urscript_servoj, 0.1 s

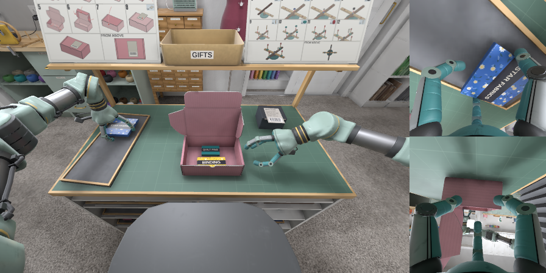R joints 77 63 -91 104 -66 55 32, 467 -185 84, 6 79 -61, -90 32 31, 66, tips 0 -41 146, 36 21 147, -35 20 147. L joints 84 43 -89 56 -123 102 38, 607 418 42, 0 0 -100, 54 84 0, 111, tips 0 79 146, 30 -17 145, -65 -42 147. Torso joints 253. Base. Head 0 46. Camera 106 0 545, 69 0 -72, 0 -100 0
servoj([1.3382, 1.1071, -1.5871, 1.8224, -1.1527, 0.9579, 0.5536]) # right
rq_move(136) # right
set_thumb([0.000, -0.041, 0.146]) # right
set_index([0.036, 0.021, 0.147]) # right
set_middle([-0.035, 0.020, 0.147]) # right
servoj([1.4746, 0.7582, -1.5617, 0.9703, -2.1551, 1.7816, 0.6556]) # left
rq_move(56) # left
set_thumb([0.000, 0.079, 0.146]) # left
set_index([0.030, -0.017, 0.145]) # left
set_middle([-0.065, -0.042, 0.147]) # left
set_torso([0.253])
set_base([0.000, 0.000, 0.0000])
set_head([0.0008, 0.8030])

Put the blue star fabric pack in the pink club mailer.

rq_move(137) # right
set_index([0.036, 0.020, 0.146]) # right
set_middle([-0.035, 0.020, 0.146]) # right
servoj([1.4939, 0.8132, -1.5641, 1.0778, -2.1628, 1.8071, 0.6964]) # left
rq_move(82) # left
set_thumb([0.000, 0.068, 0.149]) # left
set_index([0.029, -0.016, 0.145]) # left
set_middle([-0.055, -0.028, 0.151]) # left
